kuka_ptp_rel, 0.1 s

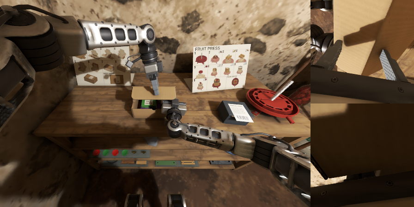R joints 42 27 -80 99 -47 -75 101, 553 -96 916, 100 -8 2, 8 99 7, 2. L joints 104 6 -111 58 128 -80 -44, 513 -6 990, -17 -21 -96, 99 0 -17, 73. Torso joints 405. Base. Head 0 45. Camera 121 0 1281, 71 0 -71, 0 -100 0

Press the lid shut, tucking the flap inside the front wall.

R: PTP_REL {A1 -0.02, A2 0.06, A3 -0.02, A4 0.02, A5 -0.12, A6 0.04, A7 0.11}
R: GRIP(0.0)
